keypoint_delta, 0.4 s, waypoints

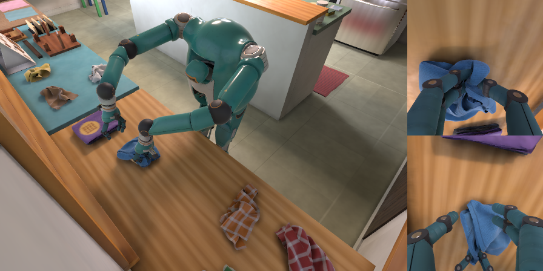R -432 860 791, -9 99 -10, 51 14 85, 54, tips 0 -36 146, 12 35 147, -12 35 147. L -292 929 683, -27 96 3, -69 -17 -70, 1, tips 0 8 142, 12 -11 144, -12 -10 145. Base. Camera 1761, 0 74 67, 100 0 0

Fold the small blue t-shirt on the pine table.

R500500500498500495502501503t500500500i500500500m500500500 L505500502503501503497499497t500479487i500518492m500518491 B503498500
